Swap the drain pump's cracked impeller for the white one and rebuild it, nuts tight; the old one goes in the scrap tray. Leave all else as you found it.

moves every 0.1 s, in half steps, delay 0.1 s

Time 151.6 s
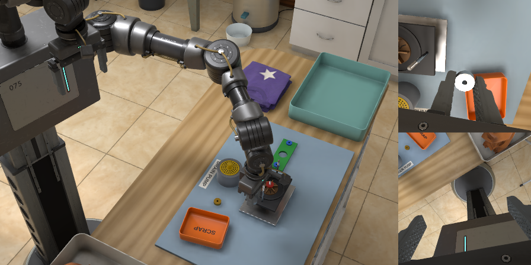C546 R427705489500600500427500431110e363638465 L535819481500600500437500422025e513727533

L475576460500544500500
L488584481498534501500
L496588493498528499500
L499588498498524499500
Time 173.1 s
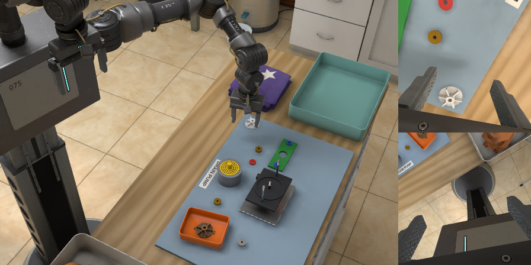C546 R427705490500600500427500431110e363638464 L539833584500600500404500529073e506730622

L536506598
L528522577
L517546549
L509566522
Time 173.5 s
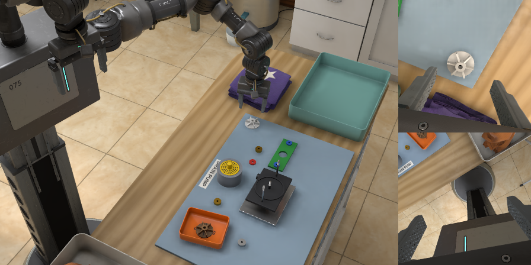C546 R427705490500600500427500431110e363638464 L546836603500600499404500529073e502730628

L502568506
L500550500
L499528498
hold
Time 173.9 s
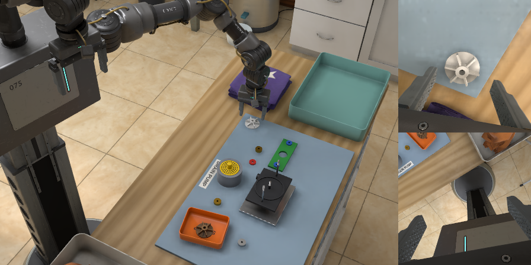C546 R428705489500600500427500431110e363638465 L547848605500600500404500529073e505734623

hold
hold
hold
L504506499500504500500
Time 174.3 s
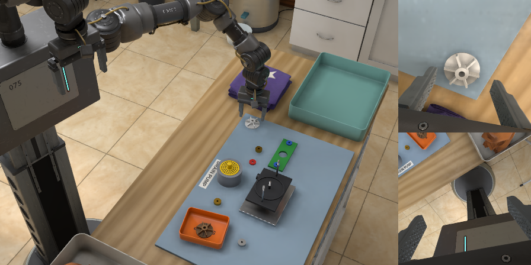C546 R427705490500600500427500431110e363638465 L547848605500600500404500529073e506735623

L506516498500506500500
L504528501500506500500
L502536499
L502532499
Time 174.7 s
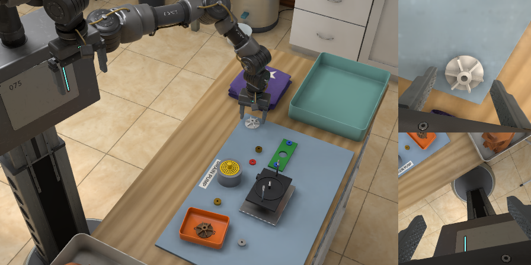C546 R427705489500600500427500431110e363638465 L548853605500600500405500532073e507736620

L501522498
L500510500
hold
hold
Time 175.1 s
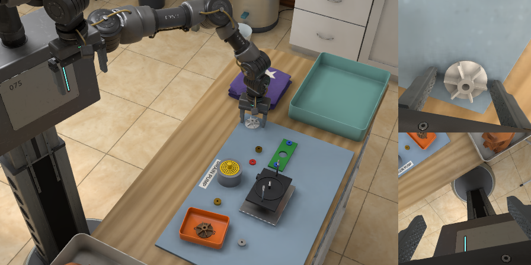C546 R427705489500600500427500431110e363638465 L548857605500600500405500532073e508739617

L498500501500500500475
hold
hold
hold
hold
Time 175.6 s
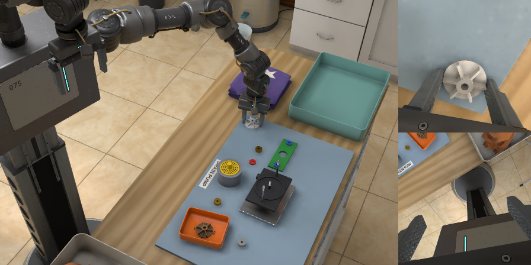C546 R427705489500600500427500431110e363638465 L548857605500600500405500532055e508739617

hold
hold
L500498500500500500490
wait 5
L500486500
L499468498
L500446487
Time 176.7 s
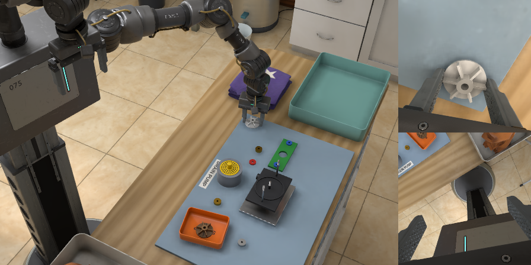C546 R428705489500600500427500431110e363638465 L548855605500600500405500532054e508739618

L500432473
L503432441
L506442410
L510448388e528488456
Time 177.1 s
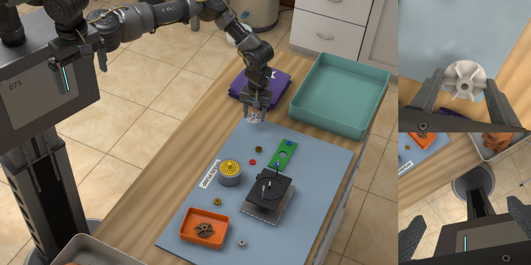C546 R427705490500600500427500431110e363638465 L548842596500600499405501532054e506734622

L510450382501498502500e534486441
L510448382e534484435
L506450385e531486432
L506450385e531482425
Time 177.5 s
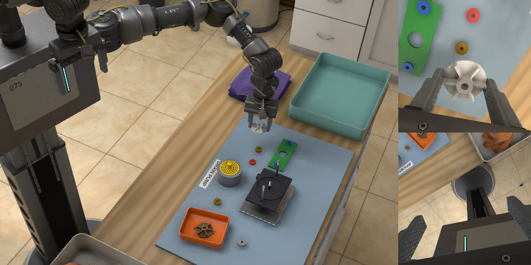C546 R428705489500600500427500431110e363639465 L550831572500600500405500531054e512731611

L506450385500498500500e528482420
L508450383
L508450383
L508450383
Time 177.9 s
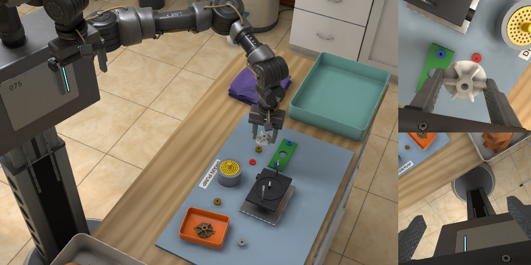C546 R427705490500600500427500431110e363639465 L552821548500600500405500530054e518727595

L508450383
L507454387e507466395
L506462396500498500500e500464398
L506492417e496492411
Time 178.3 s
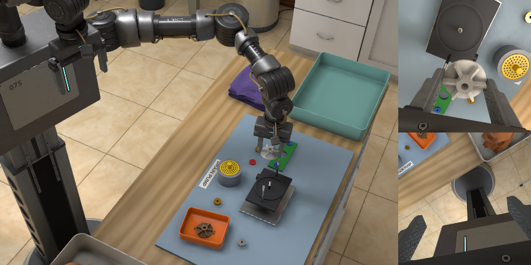C546 R427704489500600500427500431110e363638465 L553811524499600500405499530054e521722574

L503526443e494518433
L503560470499500498500
L503580489
L502574499
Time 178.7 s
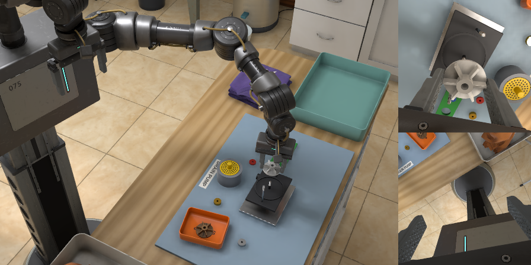C546 R427705489500600500427500431110e363638465 L554818513500600500404500529054e520724559

L501556502
L498534501
L498522501
L498510501
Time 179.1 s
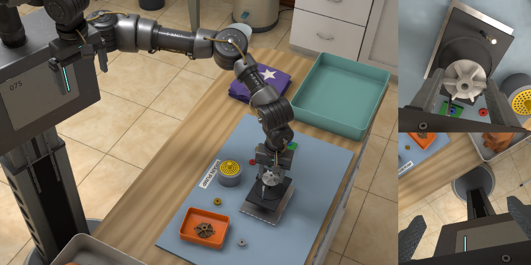C546 R427705489500600500427500431110e363639465 L554829514500600500404500529054e519732557

hold
hold
hold
hold
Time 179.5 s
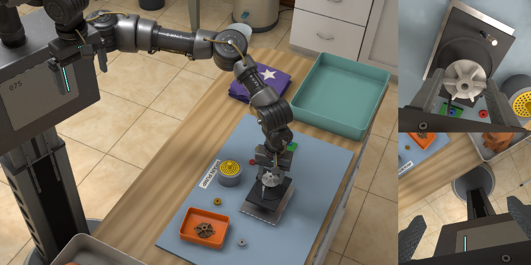C546 R427705489500600500427500431110e363639465 L554830514500600500404500529054e519733557

L499502498
L499506498
L499508498
L500510500
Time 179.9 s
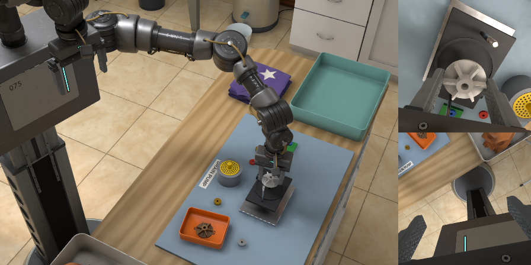C546 R427705489500600500427500431110e363639465 L554831513500600500404500529054e519733556

L500510500
L501510502
L500510500
L498512501
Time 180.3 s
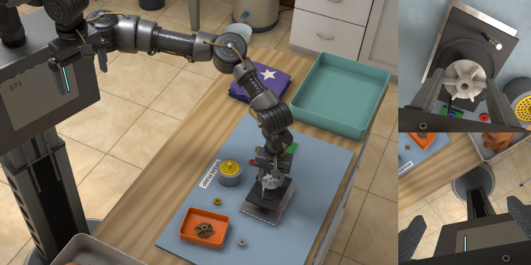C546 R427705489500600500427500431110e363639465 L554833514500600500404500529054e519735555

L498510501
L500510500
L500510500
L500512500
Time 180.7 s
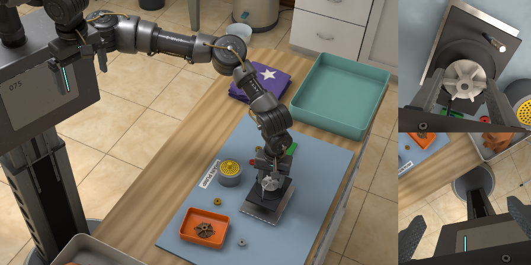C546 R427705489500600500427500431110e363639465 L554835514500600500404500529054e519736555

L500510500
L500510500
L500500500
hold
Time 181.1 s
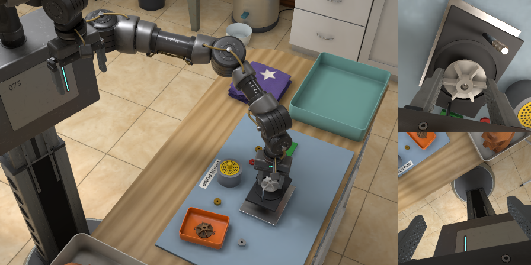C546 R427705490500600500427500431110e363639465 L554836514500600500404500529054e519737555

hold
hold
hold
hold
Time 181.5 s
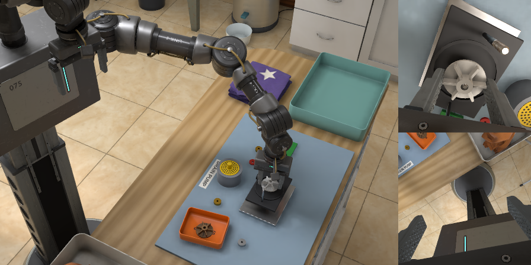C546 R427705489500600500427500431110e363639465 L554836514500600500404500529054e519737555

hold
L499502498
L499504498
L499508498
L500500500
hold
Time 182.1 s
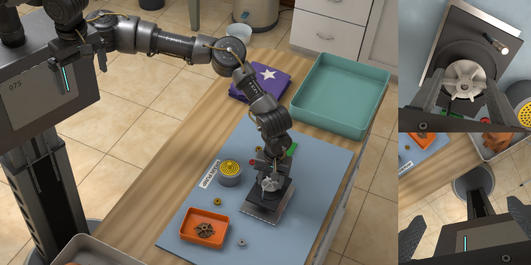C546 R427705490500600500427500431110e363639465 L554836514500600500404500529054e519737554

hold
L499500498
hold
hold
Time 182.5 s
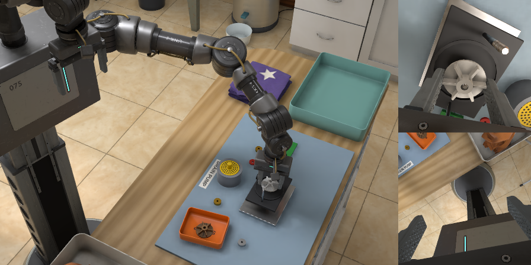C546 R427705489500600500427500431110e363639465 L554836513500600500404500529054e519737554

hold
L500500500
L498502501
L498506501
L500508500
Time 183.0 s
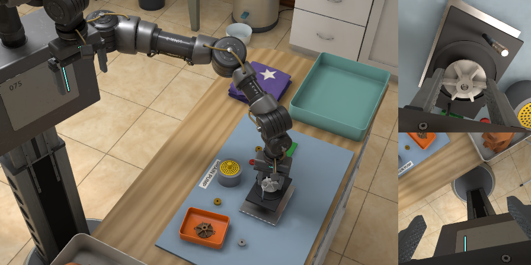C546 R427705489500600500427500431110e363639465 L554837513500600500404500529054e519737554

L500508500
L500510500
L500510500
L500510500
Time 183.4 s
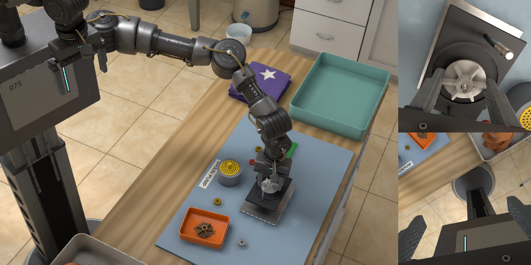C546 R427705489500600500427500431110e363639465 L554838514500600500404500529054e518738554

L498510501
L498510501
L500506500
hold
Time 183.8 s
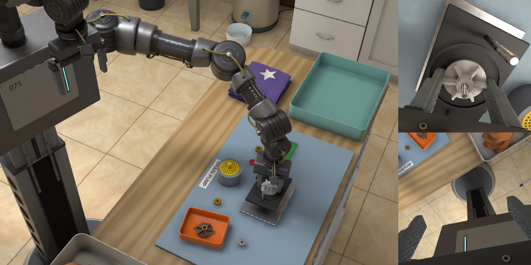C546 R427705489500600500427500431110e363639465 L554840513500600500404500529054e518740553

L500500500
hold
hold
hold
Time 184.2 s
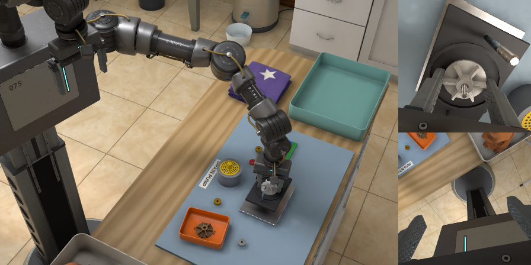C546 R427705489500600500427500431110e363639465 L554840513500600500404500529054e518740553

hold
hold
L500500500500500500512
hold
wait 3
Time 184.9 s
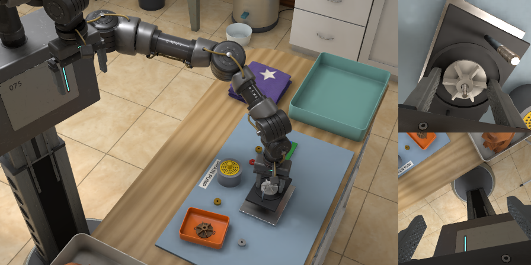C546 R427705489500600500427500431110e363639465 L554840513500600500404500529066e518740553

hold
L498494501
L498482501
L500468500
L500456500
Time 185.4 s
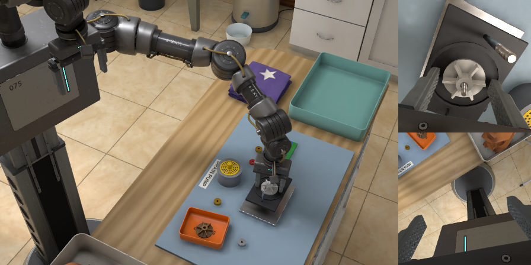C546 R427705489500600500427500431110e363639465 L554839514500600500404500529066e518739554

L500444500
L500428500
L499420504
L496420514
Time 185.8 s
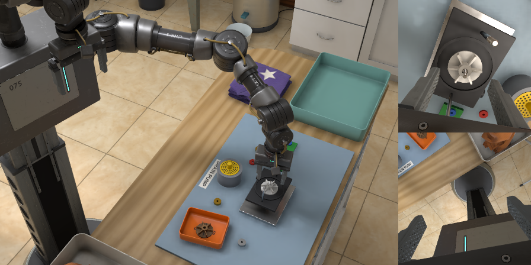C546 R427705489500600500427500431110e363639465 L554827514500600500404500529066e520732557

L492436534501498502472
L485464559
L480494584
L477514603e496496604
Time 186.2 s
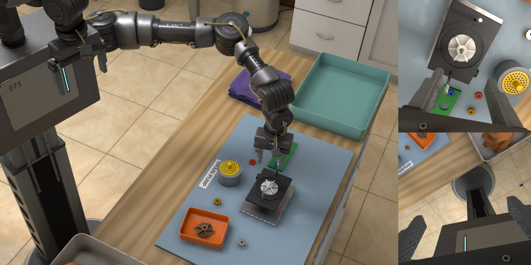C546 R427705489500600500427500431110e363639465 L552814520500600500404500529049e521724568

L476522612
L474526613
L473536602
L479552580
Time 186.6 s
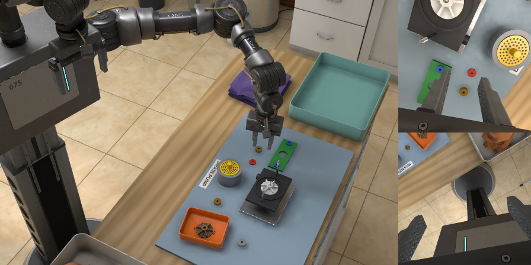C546 R427705490500600500427500431110e363638464 L548818542500600500404500529038e519725590

L486570557
L494582529
L498586513
L499584503
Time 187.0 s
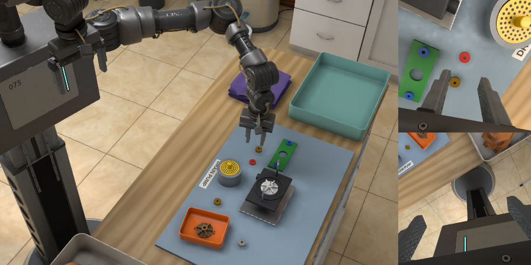C546 R427705490500600500427500431110e363638464 L544834555499600500404500529038e517733598

L500570500
L498550501e504520478
L498528501
L500512500
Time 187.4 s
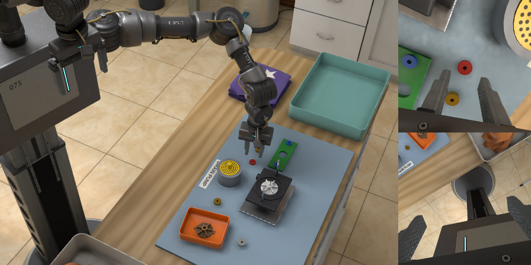C546 R427705489500600500427500431110e363638464 L544848556499600500404499529038e518738594

hold
hold
L499508498
L499518498
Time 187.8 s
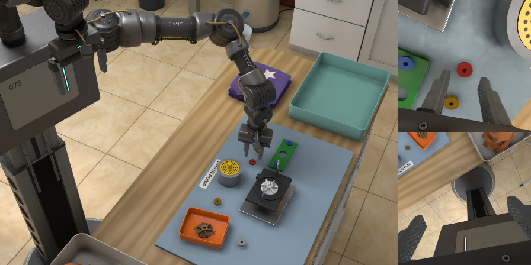C546 R427705489500600500427500431110e363638464 L544848556500600500404500529038e518738593

L500530500
L500534500
L498530501
L498522501
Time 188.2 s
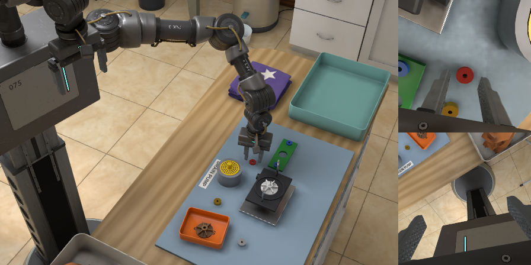C546 R427705489500600500427500431110e363638464 L544854556499600500404500529038e518742591

L500510500
hold
L500500500500500500482
hold
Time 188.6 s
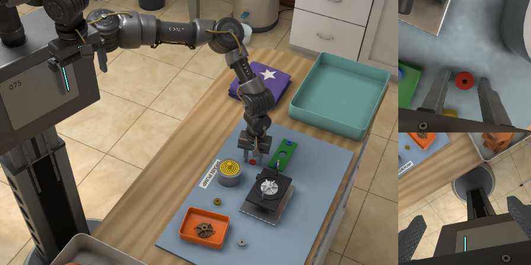C546 R427705489500600500427500431110e363638464 L544857555500600500404500529038e517743590

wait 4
L500500500500500500495
hold
hold
L500486500
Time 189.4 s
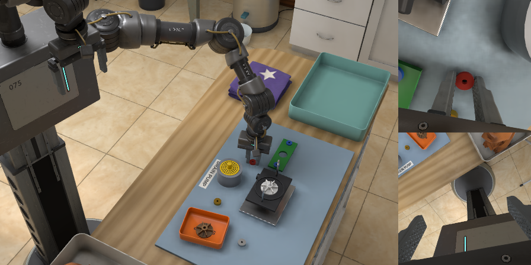C546 R427705489500600500427500431110e363638464 L544857556500600500404500529024e517744590

L499466498
L501436496
L502410487
L506396471
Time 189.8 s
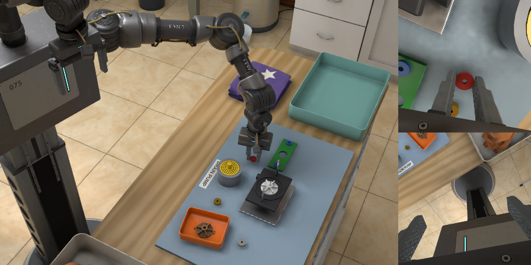C546 R428705489500600500427500431110e363638464 L545850555500600500404500529024e517740593

L509392449e507448488
L515402426e515452454
L520414410
L523424399502500499500
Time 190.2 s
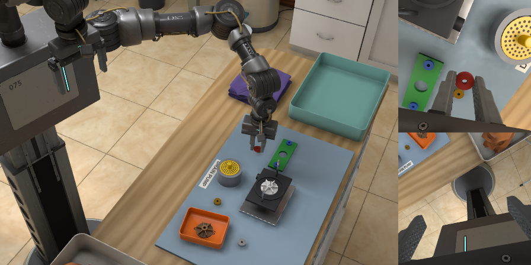C546 R427705490500600500427500431110e363639465 L547827544500600500404500529024e520727587

L524430394
L521436399
L520448408
L516480428
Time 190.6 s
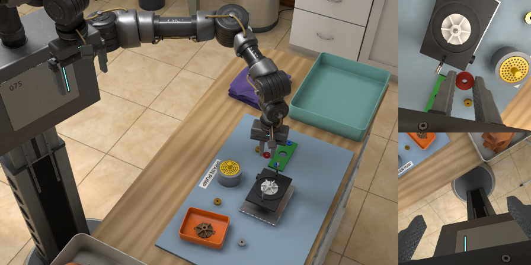C546 R427705489500600500427500431110e363639465 L551814525500600500404500529024e521723573

L512518450
L507558475
L503578491
L500574500
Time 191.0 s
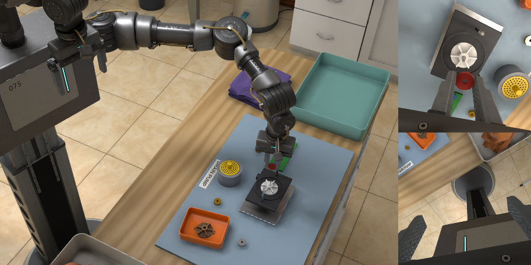C546 R427705489500600500427500431110e363639465 L554816513500600501404500529024e520725559

L501554502
L500534500
L498522499
L498510499
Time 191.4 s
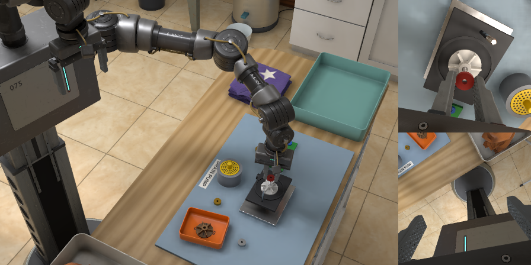C546 R428705490500600500427500431110e363639465 L554828514500600500404500529024e519733557

hold
hold
hold
L501504502
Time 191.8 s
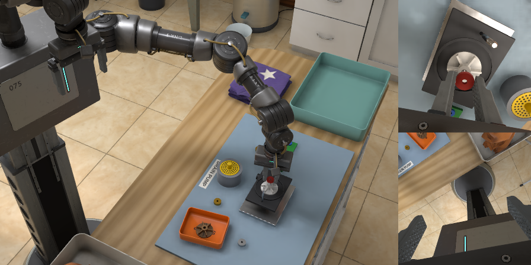C546 R427705489500600500427500431110e363639465 L554830513500600500404500529024e519734556

L501508502
L500510500
L499510498
L500510500e500502494
